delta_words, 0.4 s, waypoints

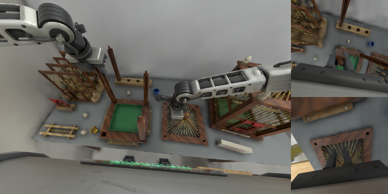R 136 483 214, 0 100 0, 9 0 100, 20. L -197 284 337, 3 94 35, 100 0 -9, 22. Base. Head 4 55. Camera 549, 0 82 58, 100 0 0

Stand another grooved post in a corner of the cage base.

R right 0 L right 1 down 5 tipaway 0 close 10 B500500500
